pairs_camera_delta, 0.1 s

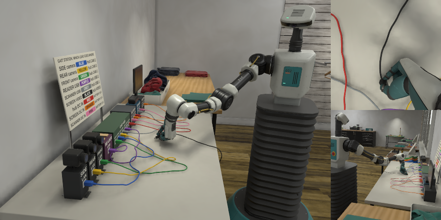R -29 132 1314, -68 36 63, 44 90 -3, 0, tips 15 37 124, 17 57 126, 6 44 63, -10 42 57, -22 41 52. Base. Camera 1325, 2 -96 -28

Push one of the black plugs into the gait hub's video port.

position x=+1 y=+0 z=-2 rotation rx=+0.5 ry=+0.0 rz=+0.2 grip=+1 thumb thumb_x=+0 thumb_y=-2 thumb_z=+0 index index_x=+0 index_y=+2 index_z=+0 middle middle_x=+0 middle_y=+0 middle_z=+0 ring ring_x=+0 ring_y=-1 ring_z=+0 little little_x=+1 little_y=-1 little_z=+1 | base forward=+0 left=+0 turn_left=+0.0
